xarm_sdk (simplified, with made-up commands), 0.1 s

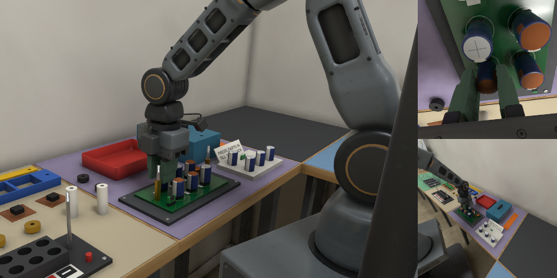R 419 167 54, 0 0 -100, -96 -29 0, 23. Base. Camera -208 537 378, 75 -58 -32, -59 -80 7
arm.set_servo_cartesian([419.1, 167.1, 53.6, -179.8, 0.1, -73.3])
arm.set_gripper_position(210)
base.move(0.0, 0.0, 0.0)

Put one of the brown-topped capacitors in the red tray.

arm.set_servo_cartesian([419.1, 167.2, 58.5, -179.8, 0.1, -73.3])
arm.set_gripper_position(0)
